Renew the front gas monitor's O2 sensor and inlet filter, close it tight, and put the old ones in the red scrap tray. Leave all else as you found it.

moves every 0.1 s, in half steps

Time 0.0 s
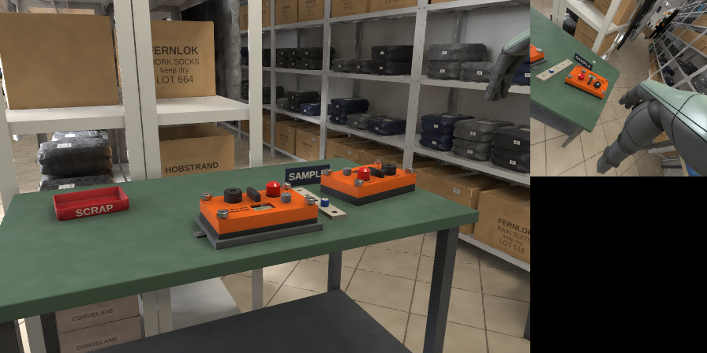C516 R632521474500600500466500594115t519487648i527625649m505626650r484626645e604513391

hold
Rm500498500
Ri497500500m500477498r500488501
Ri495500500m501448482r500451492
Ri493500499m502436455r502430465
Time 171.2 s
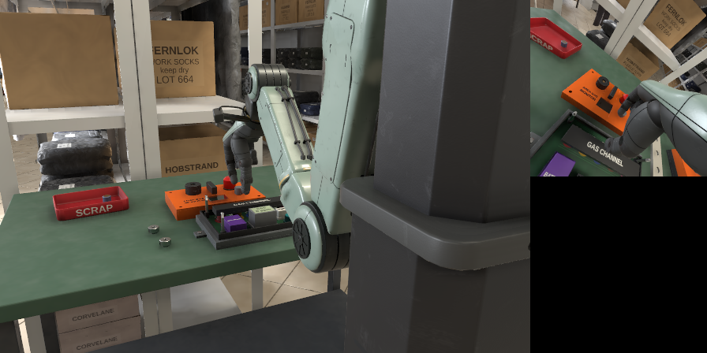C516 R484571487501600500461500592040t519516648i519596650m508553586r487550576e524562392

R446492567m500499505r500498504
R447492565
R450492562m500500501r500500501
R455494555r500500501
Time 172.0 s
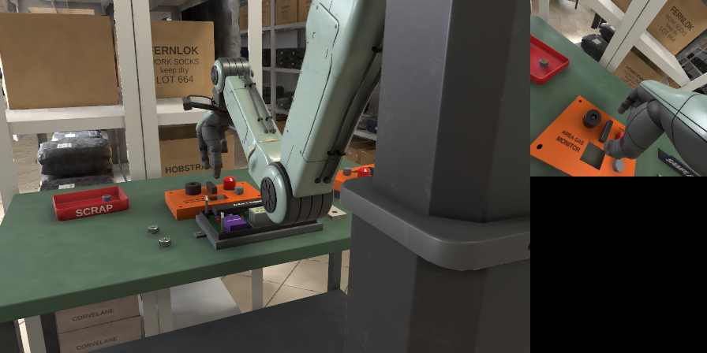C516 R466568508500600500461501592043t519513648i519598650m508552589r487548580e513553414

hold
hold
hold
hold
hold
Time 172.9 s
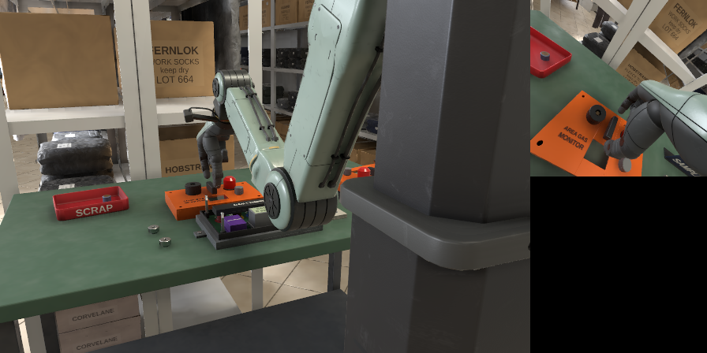C516 R466575508500600500460500592043t519513648i519598650m508552589r487548580e514555411

R501522498
R500512500
hold
hold
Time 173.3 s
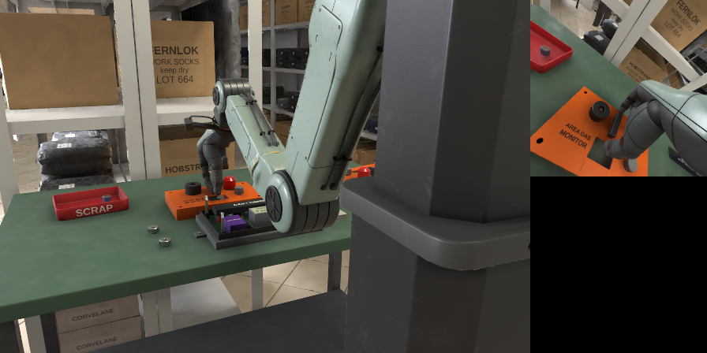C516 R466579508500600500460500592043t519513648i519598650m508552589r487548580e515555410

Rt500503500i500498500
Rt500506500i500495500
Ri500495500
Rt500505500i500495500
Rt500504500i500495500
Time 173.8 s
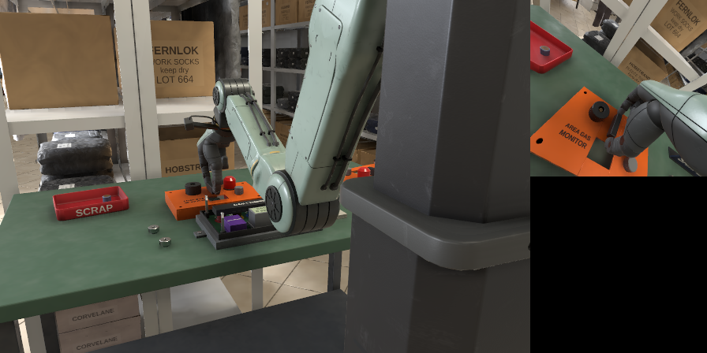C516 R466579508500600500460500592034t519519648i520593650m508552589r487548580e515555410

hold
Rt500503500i500501500
Ri500496500
Rt501511499i501487499m500500497r500500497
Rt502519497i503479496m500500496r500500496
Rt502520496i503479496m500500496
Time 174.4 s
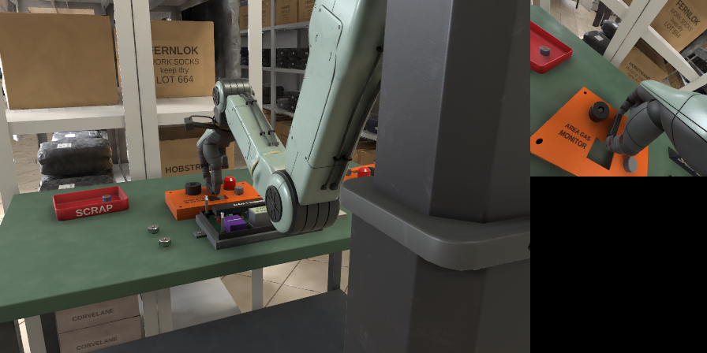C516 R466579508500600500460500592030t519522649i520590650m508552587r487548577e515555410

Rt502523495i503477495m500500496r500500496
Rm500500496
Rm500500496r500500497
Rm500500496r500501497
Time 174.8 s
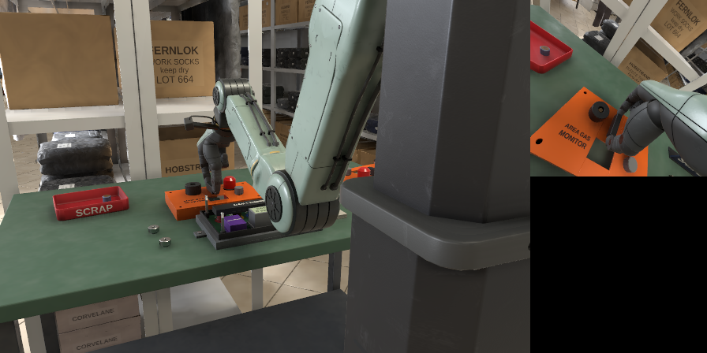C516 R466579508500600500460500592029t519523648i520589650m508552582r487548573e515555410

hold
R500494500m500500497r500501497
R500486500
R500472500m500501498r500501497
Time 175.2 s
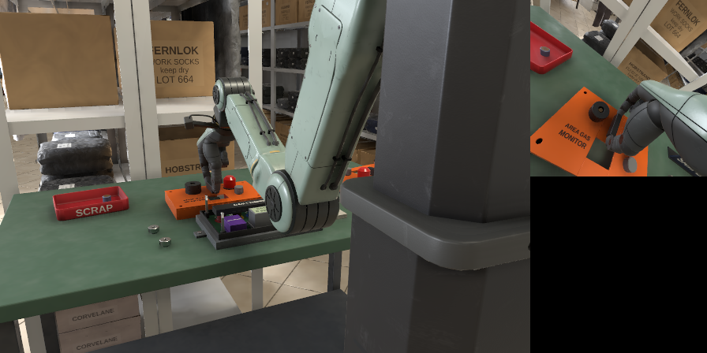C516 R466578508500600500460500592029t520523648i520589650m508552578r487550570e514555410

R501458498
R502436494
R509422488m500501499r500501499
R516434481
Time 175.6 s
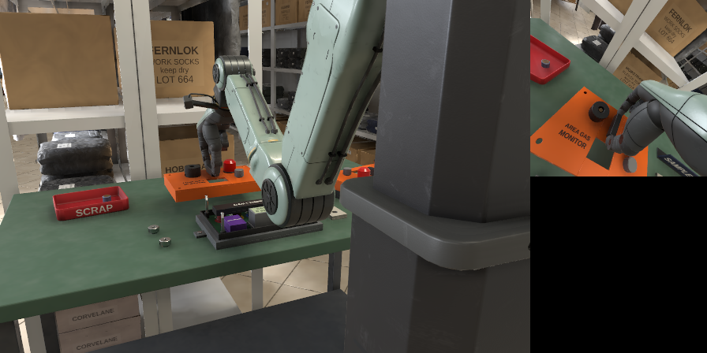C516 R467565506500600500460500592030t520522648i520589650m508554577r487551568e513553414

R525456469
R539474451
R550484438
R554490433
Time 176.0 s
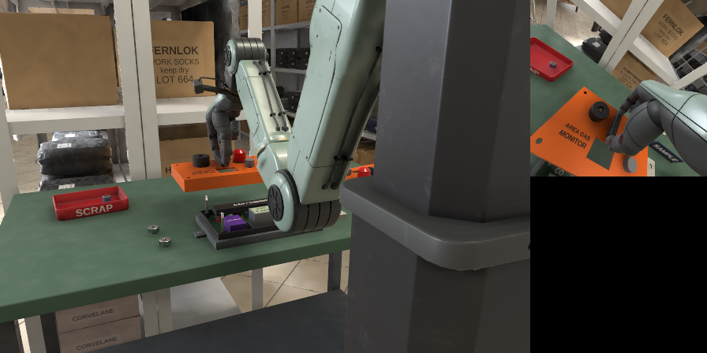C516 R475558496500600501460499592030t520522648i520589650m508554576r487551567e516556409

R555494431
R555498431
R551500434
R543500444
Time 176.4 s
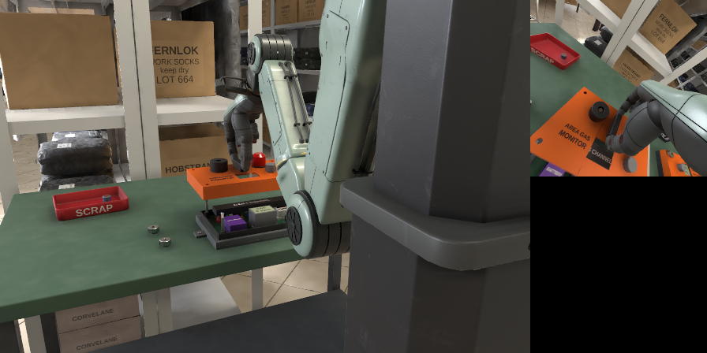C516 R487557481500600501460499592030t520522648i520589650m508554576r487551567e523561397

R535502456
R525510469
R519516479
R511510489
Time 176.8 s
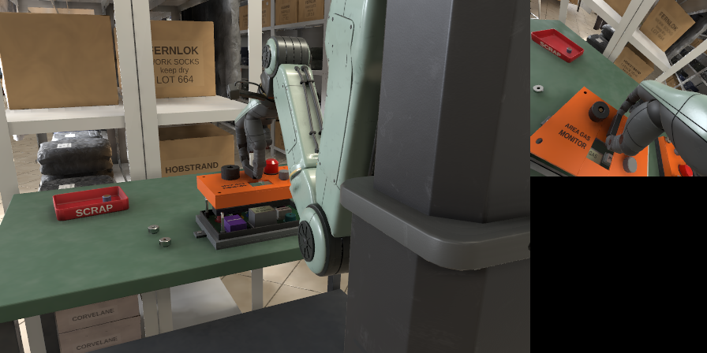C516 R493559474500600500460500592030t520522648i520589650m508554576r487551567e526563389

hold
hold
hold
hold
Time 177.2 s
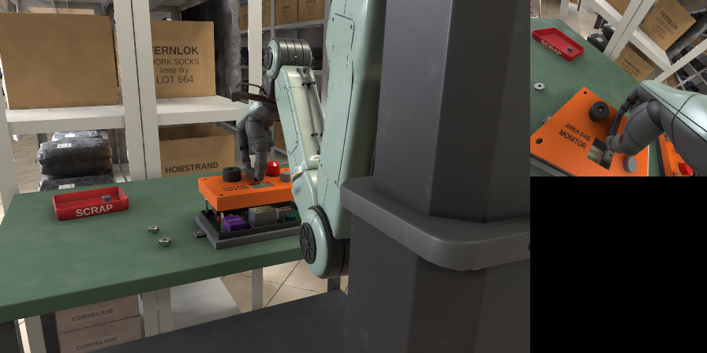C516 R494560473500600500460500592030t520522648i520589650m508554576r487551567e527563389

hold
hold
R500528500498500499500
R501552503
R502546501
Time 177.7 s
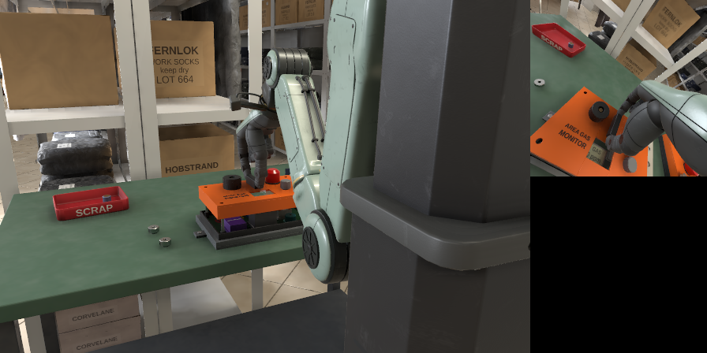C516 R494566474500600499460501592030t520522648i520589650m508554576r487551567e528563385

R501526498
R501510498
R500502500
hold
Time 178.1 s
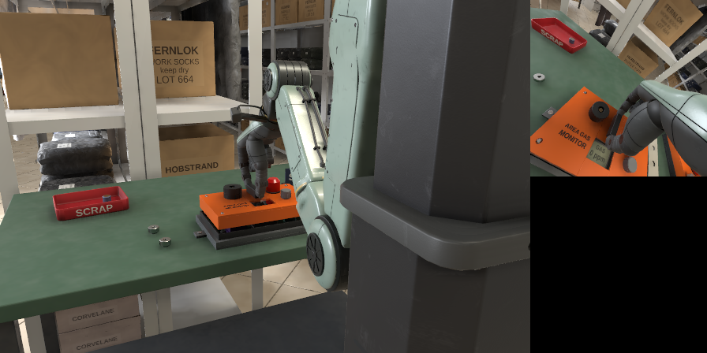C516 R494569474500600499460501592030t520522648i520589650m508554576r487551567e528564382

hold
R500502500
R500508500
R500512500
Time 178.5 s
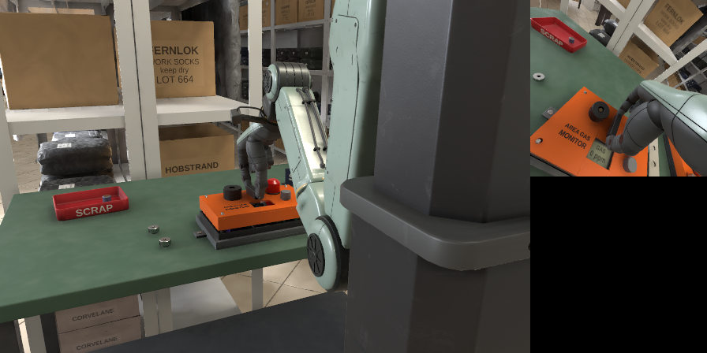C516 R494571474500600499460501592030t519522648i520589650m508554576r487551567e529564382

R500510500
hold
hold
hold
R500502500
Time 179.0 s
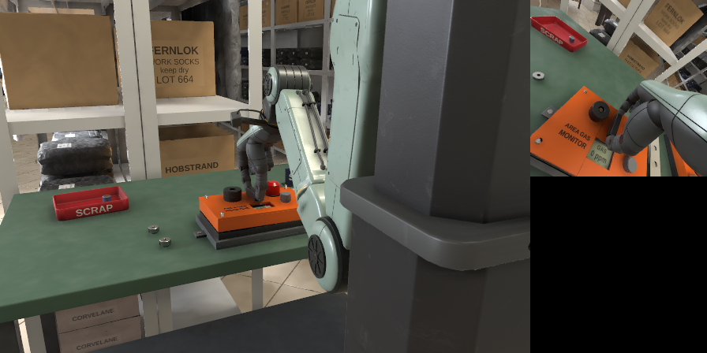C516 R494571474500600499460501592030t519522648i520589650m508554576r487551567e529564381

R499500502
R499502504
R497502501
R496502499
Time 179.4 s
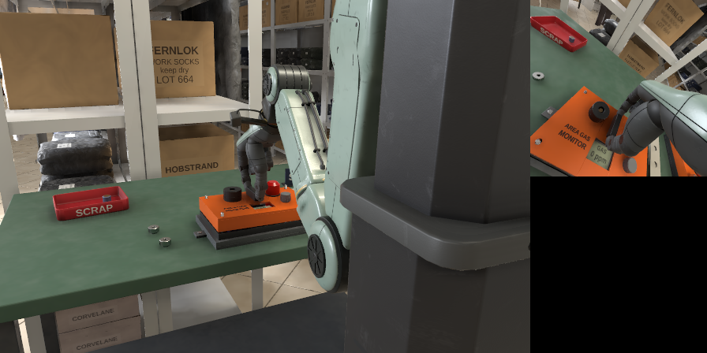C516 R493571474500600499460501592030t519522648i519589650m508554576r487551567e529564381

R497502497
R498502495
R502502494
R505498498
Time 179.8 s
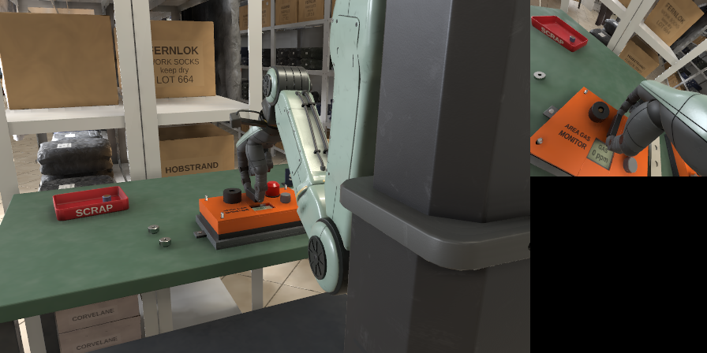C516 R494572473500600499460501592030t519522648i519589650m508554576r487551567e529564380

R504498500
R506498502
R503500503
R500500504
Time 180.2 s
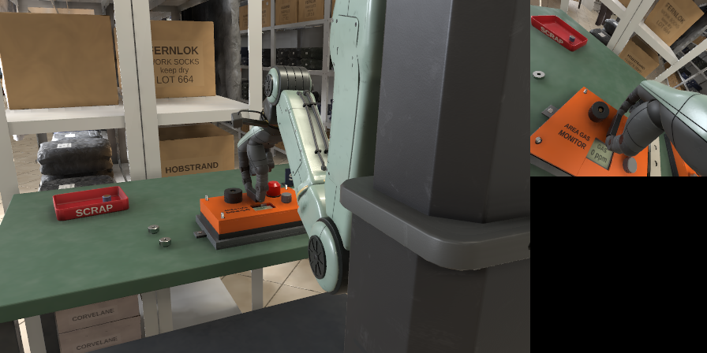C516 R494572474500600499460501592030t520522648i520589650m508554576r487551567e529564381

R498500506
R497500503
R498500499
R499502497
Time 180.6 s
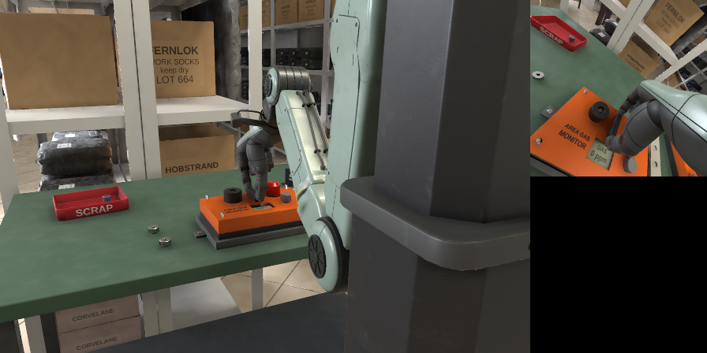C516 R494572474500600499460501592030t520522648i520589650m508554576r487551567e529564381

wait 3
Rt500512498i501489498
Rt500501500i500500501
R500502500t500499500i500501500
hold
R500502500t500499500i500500499
Rt500499500i500501500
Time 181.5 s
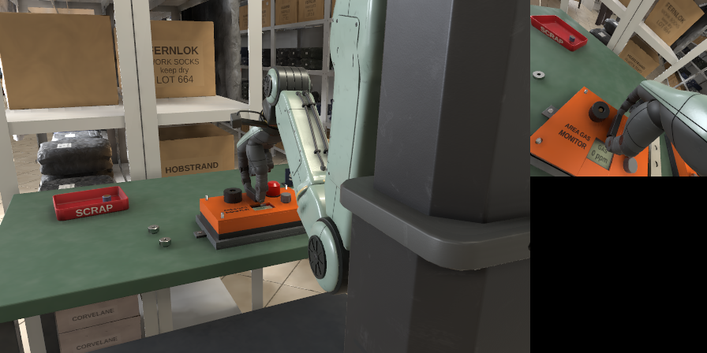C516 R494572474500600499460501592034t519519648i519591650m508554576r487551567e529564381

Rt500495500i500505500m500500501r500500501
Rt500492500i500509500m500499506r500498506
Rt500495500i500506500m500498509
Rm500498509r500499506
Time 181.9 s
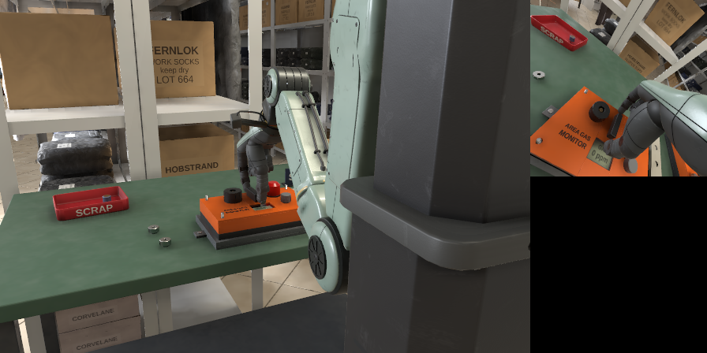C516 R494572474500600499460501592043t519513648i519599650m508552583r487549573e529564381

Rm500500507r500499507
Rr500499506
Rm500500503
hold
Rm500500501r500500501
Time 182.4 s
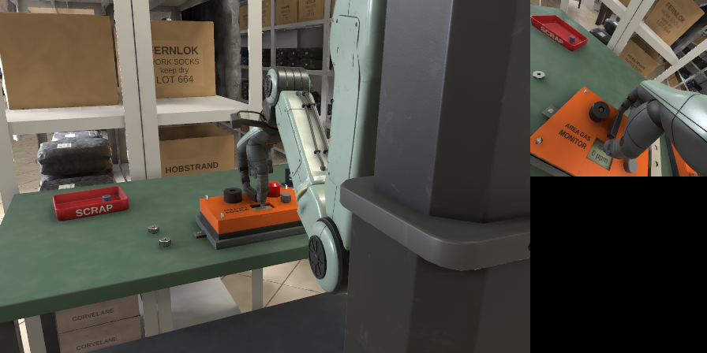C516 R494572474500600499460501592043t519513648i519599650m508552590r487548579e529564381

hold
hold
R498476499t500504500i500496500
R496456499t500506500i500495500
R486462497i500495500
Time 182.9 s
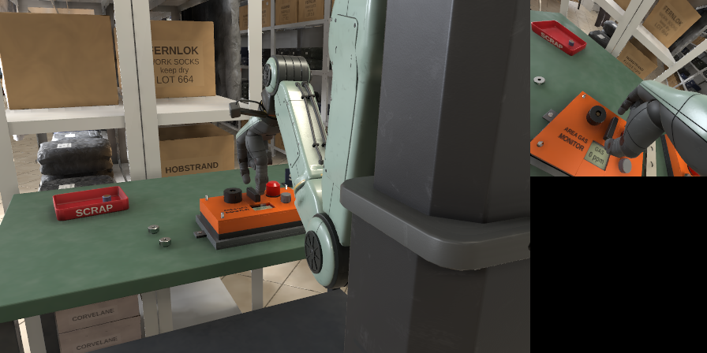C516 R493566473500600499460501592037t519517648i519595650m508552590r487548580e528563384

R475476492t500504500i500495500
R465482491t500504500i500495500
R463484490502500501500
R477492493t501504500i501495500m500500499r500500499
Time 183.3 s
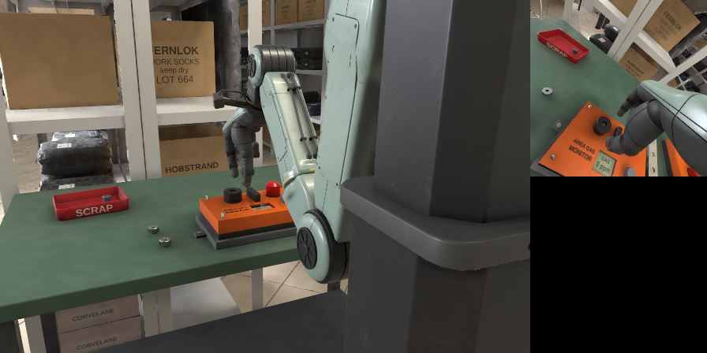C516 R486562471500600500460500592030t519522648i519590650m508552590r487548580e526563387

Rt500499500i500499500m500501500r499500500
Rt500502500i500497500m500500501r499500500
Rt499500500i500501500m500500501r500500501
Rt500501500i500501500r501500500
hold
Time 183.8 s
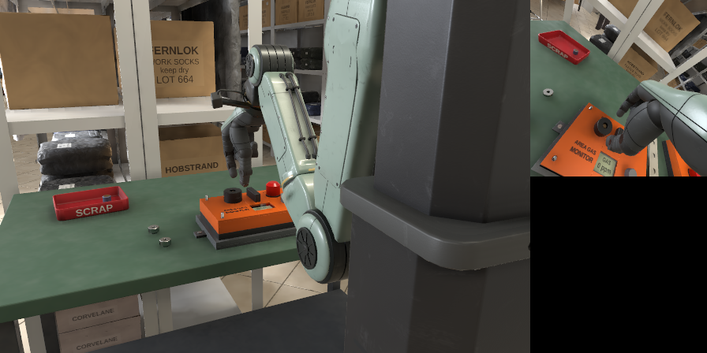C516 R486562471500600500460500592029t519523649i520589650m508552590r487548580e525563387

hold
R489504496
R478512491
R483524493
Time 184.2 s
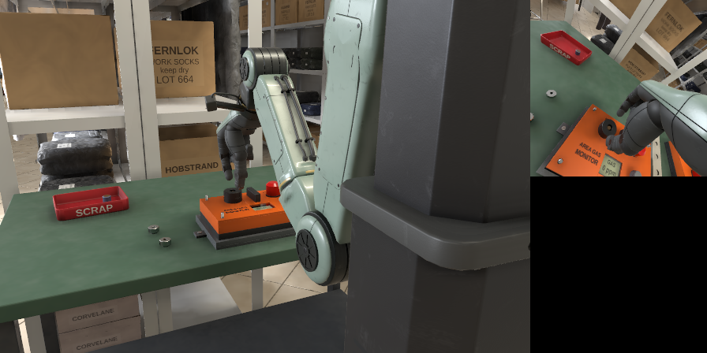C516 R483564470500600500460500592029t519523649i520589650m508552590r487548580e525563386

R494536498
R500536500
R502530501
R500522500
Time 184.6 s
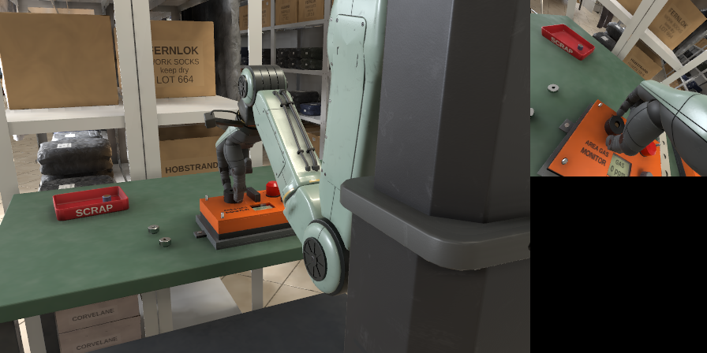C516 R483572470500600500460500592029t519523649i520589650m508552590r487548580e527564381

R500512500
R500506500
hold
hold
Rt500501500i499499500
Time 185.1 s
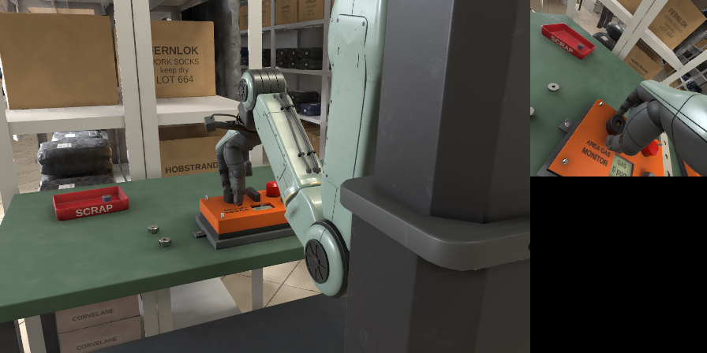C516 R482573470500600500460500592029t519523649i520589650m508552590r487548580e528564380

Rt500505500i500496500
hold
Ri500495500
Rt500504500i500495500
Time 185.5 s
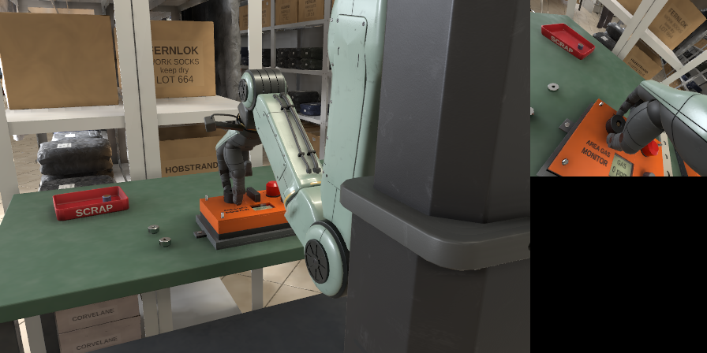C516 R482572470500600500460500592023t520527649i520586650m508552590r487548580e528564380

Ri500495500
Rt500499500i501494500
Ri501494500
R500502500i501494500
Ri500493500
